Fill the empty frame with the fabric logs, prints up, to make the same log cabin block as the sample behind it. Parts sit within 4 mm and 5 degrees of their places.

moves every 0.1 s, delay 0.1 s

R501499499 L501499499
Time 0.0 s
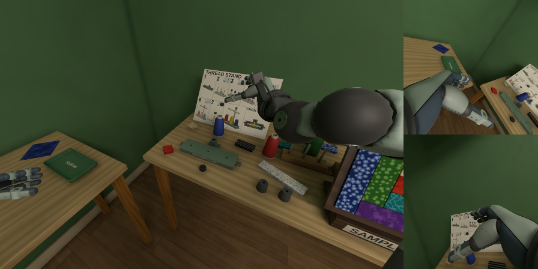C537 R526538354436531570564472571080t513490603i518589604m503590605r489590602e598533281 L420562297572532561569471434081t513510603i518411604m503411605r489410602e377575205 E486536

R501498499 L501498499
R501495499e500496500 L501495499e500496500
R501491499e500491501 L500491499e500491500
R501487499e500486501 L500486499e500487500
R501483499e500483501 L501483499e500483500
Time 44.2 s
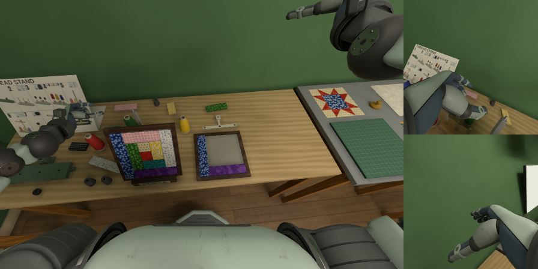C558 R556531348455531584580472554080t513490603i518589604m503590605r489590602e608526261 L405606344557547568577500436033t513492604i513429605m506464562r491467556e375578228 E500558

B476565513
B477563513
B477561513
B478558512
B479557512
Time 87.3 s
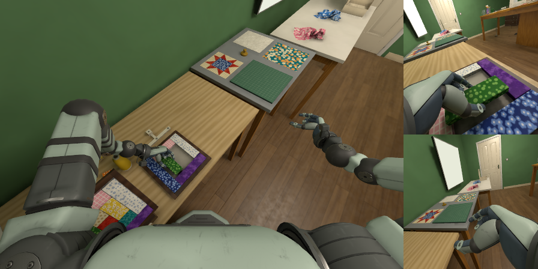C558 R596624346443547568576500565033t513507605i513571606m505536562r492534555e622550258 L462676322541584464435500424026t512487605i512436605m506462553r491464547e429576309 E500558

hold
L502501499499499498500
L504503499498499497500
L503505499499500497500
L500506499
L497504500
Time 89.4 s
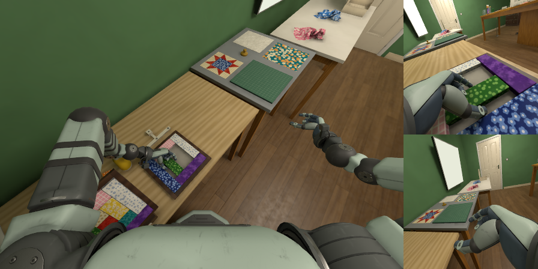C558 R596624346443547568576500565033t513507605i513571606m505536562r492534555e622550258 L462682322542584466435501424033t512492605i512429606m506463561r491466554e428582308 E500558

L500495501489500509500
L501495502488500510500
L500496501490500510500
L496497496494500506500
L492498491
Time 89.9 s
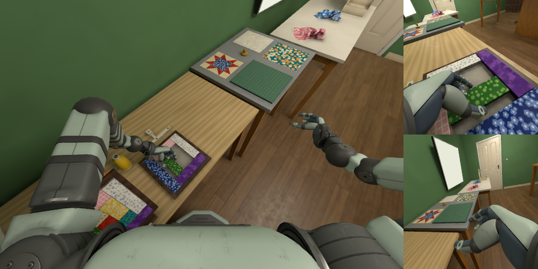C558 R596624346443547568576500565033t513507605i513571606m505536562r492534555e622550258 L462680323530582451436479426033t512492605i512429606m506464562r491466555e436575310 E500558

L491499489
L491500490
L493500492
L496500494
hold
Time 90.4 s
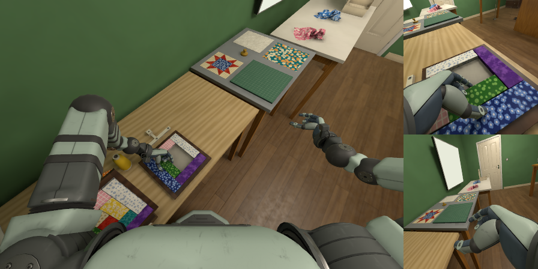C558 R596624346443547568576500565033t513507605i513571606m505536562r492534555e622550259 L459680318529582450437477426033t512492605i512429606m506464562r491466555e435574310 E500558

L498500498
Li501502500
hold
Li500503500
L501499500i500504500
L502497502
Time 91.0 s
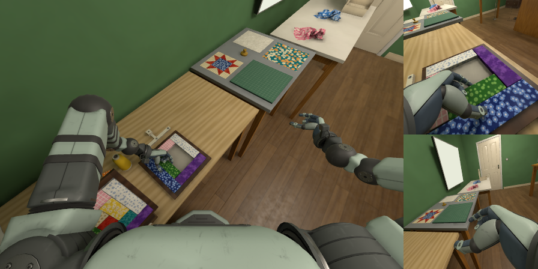C558 R596624345443547568576500565033t513507605i513571606m505536562r492534555e622550258 L458680318529582450437477426034t512492605i513427605m506464562r491466555e434574310 E500558

L502486502
L499474501500499500500e504478500
L489470504499494497500e494479498
L481472507498489494500i500499500e479487495
L481480507497488493500e475493494
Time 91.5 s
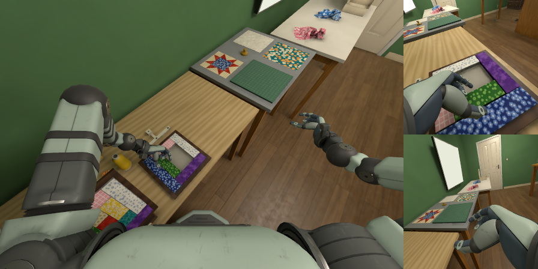C558 R596624345443547568576500565033t513507605i513571606m505536562r492534555e622550258 L457671320532581451439477424032t512492605i513431605m506464562r491466555e434566310 E500558

L485487505497490494500e478497494
L488489504498492494500i500499500
L490488504498492494500
L490489503498492494500
L490490502498492494500
